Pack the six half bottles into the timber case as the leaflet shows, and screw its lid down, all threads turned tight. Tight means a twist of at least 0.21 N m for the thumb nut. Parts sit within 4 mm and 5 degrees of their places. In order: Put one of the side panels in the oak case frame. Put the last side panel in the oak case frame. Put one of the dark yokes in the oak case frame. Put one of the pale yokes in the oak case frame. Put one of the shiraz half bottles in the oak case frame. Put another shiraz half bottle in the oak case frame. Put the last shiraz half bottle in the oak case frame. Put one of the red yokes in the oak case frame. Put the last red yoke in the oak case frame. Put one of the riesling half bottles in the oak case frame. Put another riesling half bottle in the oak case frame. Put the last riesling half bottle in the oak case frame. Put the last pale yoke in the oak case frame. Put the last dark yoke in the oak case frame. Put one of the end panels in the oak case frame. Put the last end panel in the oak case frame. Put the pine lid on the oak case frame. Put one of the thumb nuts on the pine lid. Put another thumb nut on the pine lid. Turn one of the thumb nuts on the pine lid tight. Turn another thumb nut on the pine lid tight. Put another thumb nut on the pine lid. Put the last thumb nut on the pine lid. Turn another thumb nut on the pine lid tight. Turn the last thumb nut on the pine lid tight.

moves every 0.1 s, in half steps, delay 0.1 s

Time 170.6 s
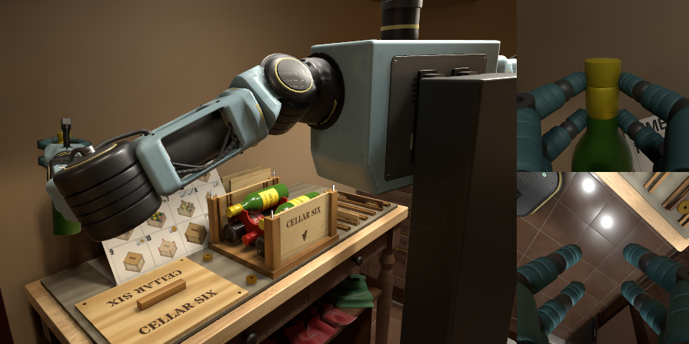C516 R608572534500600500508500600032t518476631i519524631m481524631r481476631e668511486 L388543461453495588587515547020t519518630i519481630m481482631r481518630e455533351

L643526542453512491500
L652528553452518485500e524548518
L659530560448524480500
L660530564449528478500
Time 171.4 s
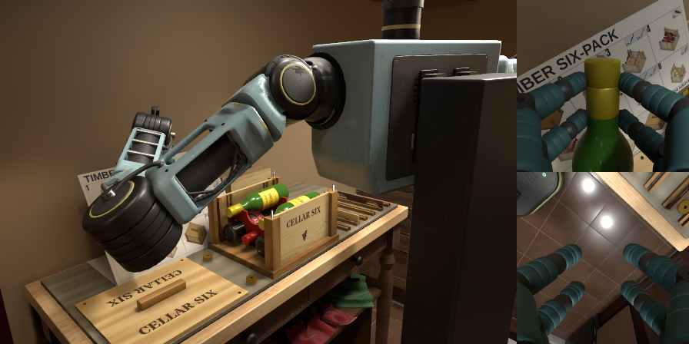C516 R609572534500600500508500600032t518476631i519524631m481524631r481476631e668511486 L434554479476546586597518517020t519518630i519481630m481482631r481518631e459546357

L651528571450542484500e445504637
L653526573449544486500
L657522576451548489500
L660518580453550493500
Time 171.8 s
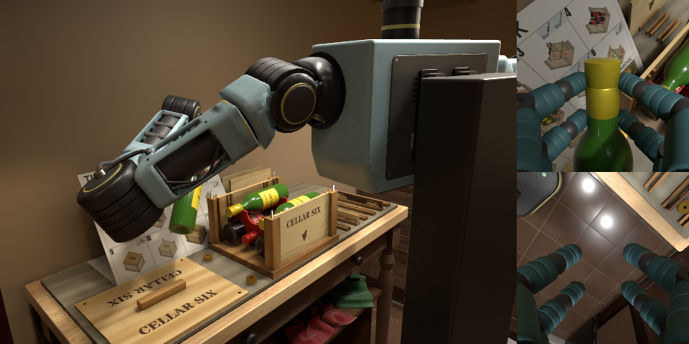C516 R609572534500600500508500600032t518476631i519524631m481524631r481476631e668510486 L458559491498567574599510493020t519518630i519481630m481482631r481518631e449545375

L662514581454550497500t500477490i500537478m500537477
L662512581455550503500e542508704
L662512581454550507500
L662512581456550512500
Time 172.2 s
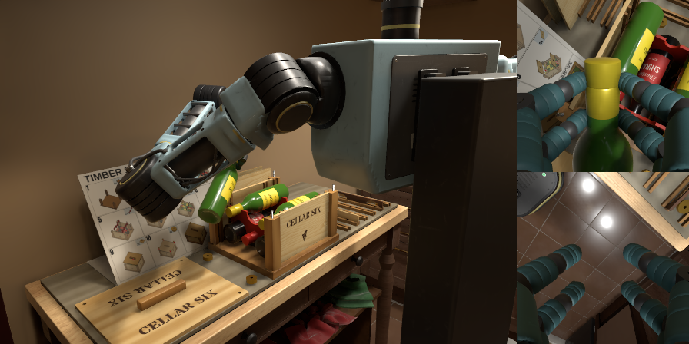C516 R609572534500600500508500600032t518476631i519524631m481524631r481476631e668511486 L485563506518584552593503463020t519518630i519481630m481482631r481518631e453550411

L662512579455550518500
L658516576456550524500
L653520571457548530500e631430663
L627536557463542531500
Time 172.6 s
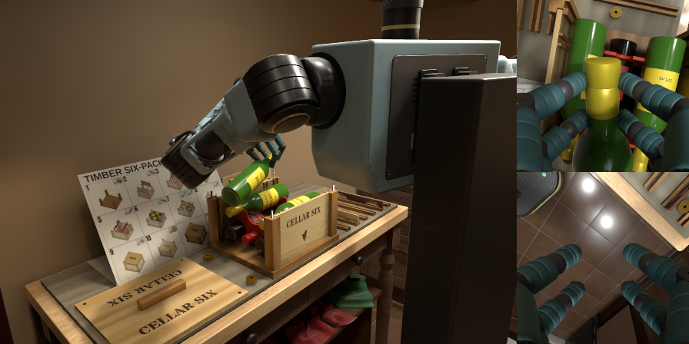C516 R609572534500600500508500600032t518476631i519524631m481524631r481476631e668511485 L507567517521593529581500442020t519518630i519481630m481482631r481518631e463545433

L586560533474528524500
L545576513483516516500
L514578500
L499562496
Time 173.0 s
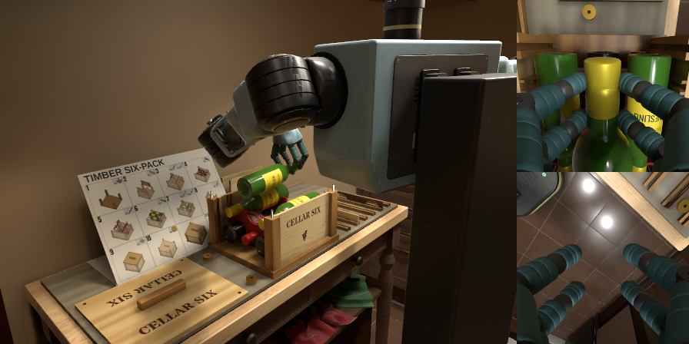C516 R609573534500600500508500600032t518476631i519524631m481524631r481476631e668511485 L521576523513598513571500430020t519518630i519481630m481482631r481518631e479539448

L497538495
hold
hold
Lt500478490r500463477
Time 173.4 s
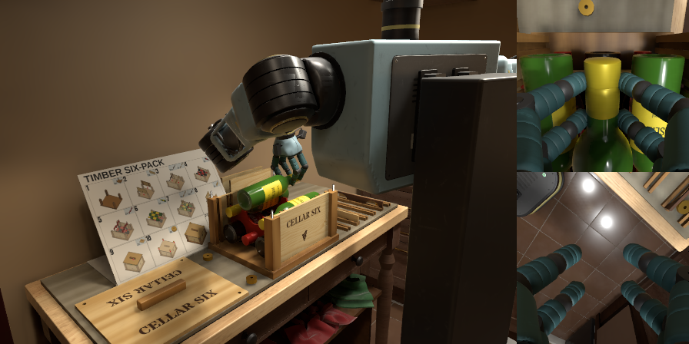C516 R609572534500600500508500600032t518476631i519524631m481524631r481476631e668511486 L521583523513598513571499429020t519518630i519481630m481482631r481518631e480541448

hold
hold
hold
hold
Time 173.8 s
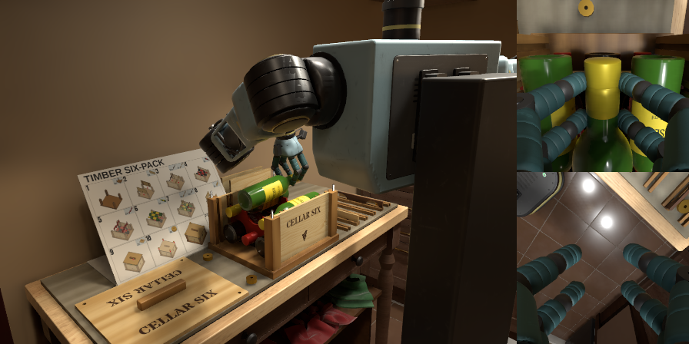C516 R609572534500600500508500600032t518476631i519524631m481524631r481476631e668511485 L521583523514598513571500430020t519518630i519481630m481482631r481518631e480541448

L497494493
L497492493
hold
L497494493497500506500
L497494493495500505500
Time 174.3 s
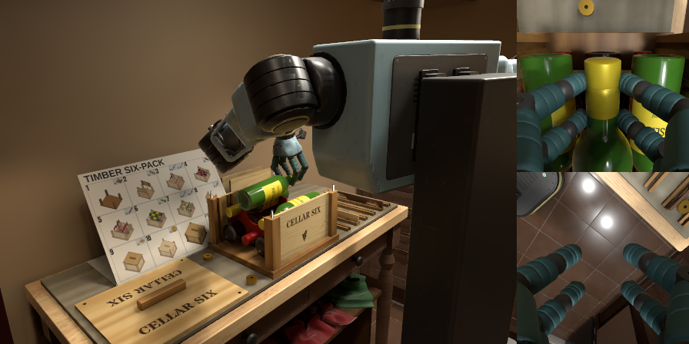C516 R609572534500600500508500600032t518476631i519524631m481524631r481476631e668511485 L521583523514598513571500430020t519518630i519481630m481482631r481518631e480541447

hold
hold
L501514496495500505500
L501534494495500507500
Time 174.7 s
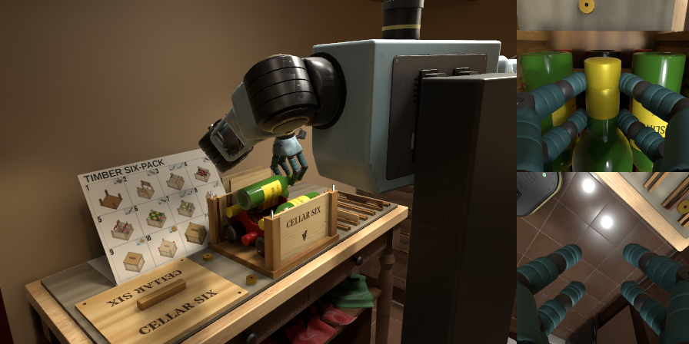C516 R609572534500600500508500600032t518476631i519524631m481524631r481476631e668511485 L520583523513598512571500430020t519518630i519481630m481482631r481518631e480541448

L501552494
L501558494495500507500
L499556494
L499552494m500538476
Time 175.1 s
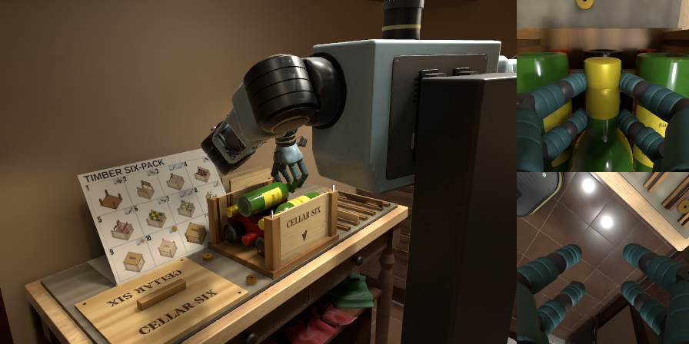C516 R609572534500600500508500600032t518476631i519524631m481524631r481476631e668511485 L521590523511599511571500430020t519518630i519481630m481482631r481518631e481543447

L499542496e515516494
L499530496e515512494
L499518496e512508498
Le508502501
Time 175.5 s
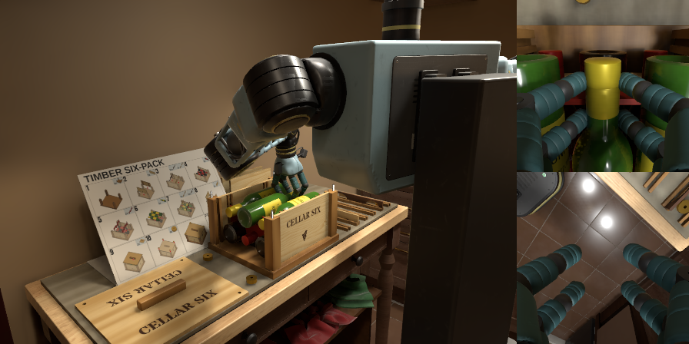C516 R609572534500600500508500600032t518476631i519524631m481524631r481476631e668511485 L520598522511599511571500430020t519518630i519481630m481482631r481518631e483546446

hold
hold
L501498496
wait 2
L501500496500500500500t500483494i500529486m500530484r500470484
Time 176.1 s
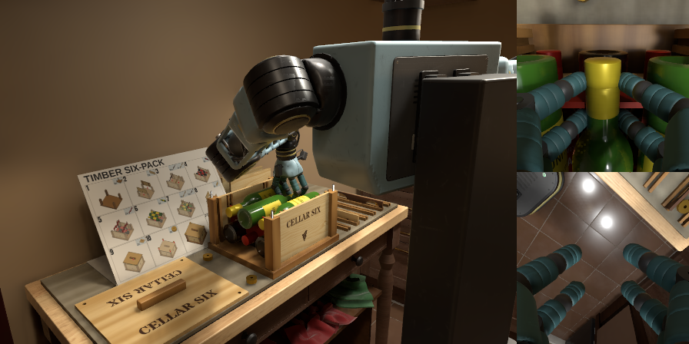C516 R609572534500600500508500600032t518476631i519524631m481524631r481476631e668511486 L520599522510599511571500430020t519518630i519481630m481482631r481518631e483546446

Lt500494498i500511496m500511496r500489496
Lt500501500i500499500m500499500r500501500
L499498496t500502500i500498500m500498500r500503500
Lt500502500r500502500
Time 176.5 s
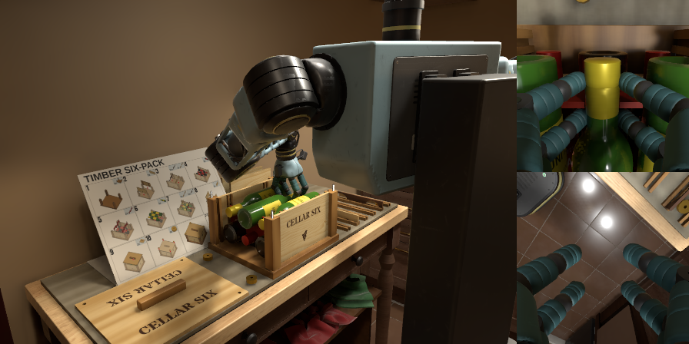C516 R609572534500600500508500600032t518476631i519524631m481524631r481476631e668511486 L520599522511599511571500430024t519519630i519479630m481480631r481519631e483546446

hold
hold
L501494494
L499476492
L497456491r500502500
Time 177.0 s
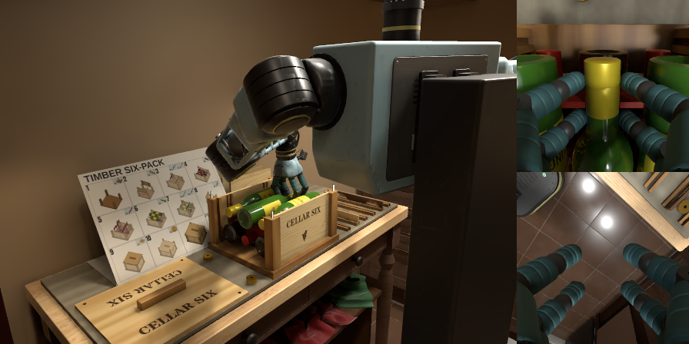C516 R609572534500600500508500600032t518476631i519524631m481524631r481476631e668511486 L520599522510599510571500430026t519521630i519478630m481479631r481520631e483546446

L493430491t500499500
L491416491r500501500
L493418493t500501500i500499500m500499500r500501500
L497432495t500502501m500498500r500501500
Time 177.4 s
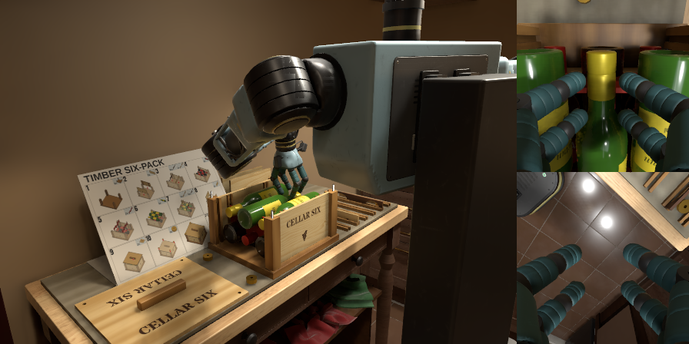C516 R609572534500600500508500600032t518476631i519524631m481524631r481476631e668511486 L520589521510599511571500430026t519520630i519478630m481479631r481522631e480543447

L499456496
Lt500502501i500499501r500501500
hold
hold
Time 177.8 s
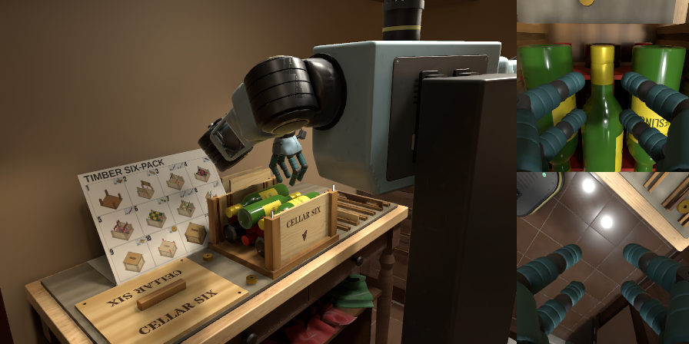C516 R609572534500600500508500600032t518476631i519524631m481524631r481476631e668511486 L519582521510599511571500430029t519522631i519477631m481477631r481523631e479541448

hold
hold
hold
L500498498
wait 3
R481514503500510500500t500504500i500495500m500495500r500505500 L490496488499490492500t500506500i500494500m500494500r500506500
R460530510500522500500 L475492476499478482500t500518500i500482500m500482500r500518500
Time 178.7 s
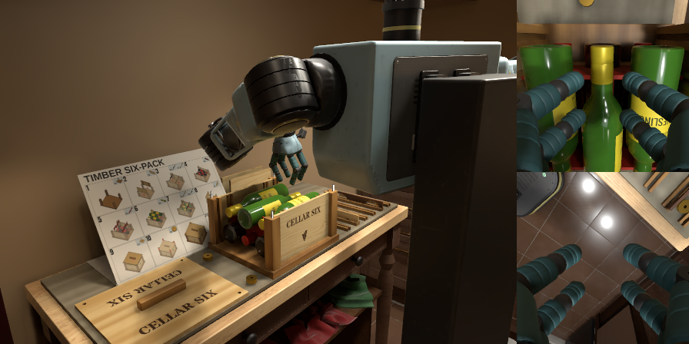C516 R609572534500600500508500600032t518476631i519524631m481524631r481476631e668511486 L520582521510599510571500430030t519523631i519477631m481477631r481523631e479540448

R428556520500536500500t500504500m500495500r500505500 L451488452499460467500t500528500i500471500m500471500r500529500e444542439
R401576528500546500500t500504500i500496500m500496500r500504500 L425484430499446455500t500528500i500471500m500471500r500529500e425558408
R380590533502554500500t500503499i500495498m500494498r500506498 L404484411496436447500i500480499e413568376
R367600535502558500500t500511497i500483494m500483494r500517494 L390486397495430441500e415568352
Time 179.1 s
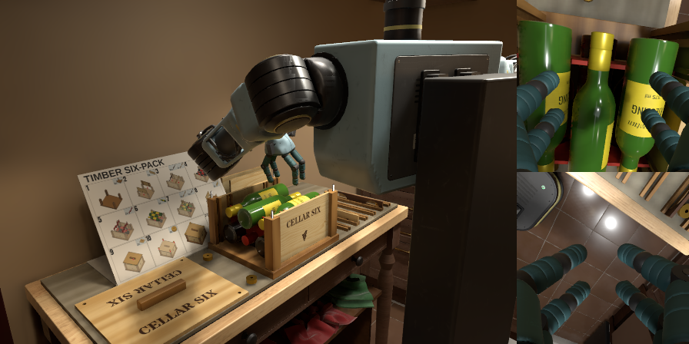C516 R601579537500600499523501597022t518480631i519519631m481519631r481481631e662512494 L515580516521597513581490442082t519550632i519452632m481452632r481548632e472545441

R363604536502562500500t500503500i500495499m500495499r500505499 L385492390495426439500e425562335
R365604537502562500500t500508498i500488496m500488496r500512496 L385496388495424439500e440550321
R380600533502558500500t500496502i500508503m500508503r500492503 L386502386495424439500e455538311
R401594526504550503500 L386506386493424438500e472524308
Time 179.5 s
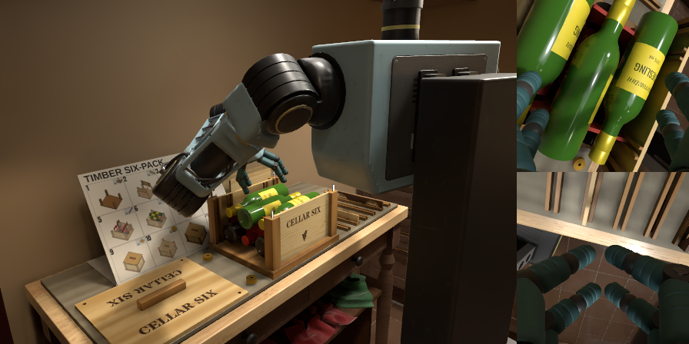C516 R578597544501600499555501583002t518489629i519507627m481507628r481493628e640520512 L496578499546585526588458481099t519558631i519442631m481442631r481558631e458557409

R433584516504534503500 L386512386493424436500
R462572509 L388516386495424437500
R486550502t500499500 L392522387495424437500e525490322
L393526389495424439500e544490339
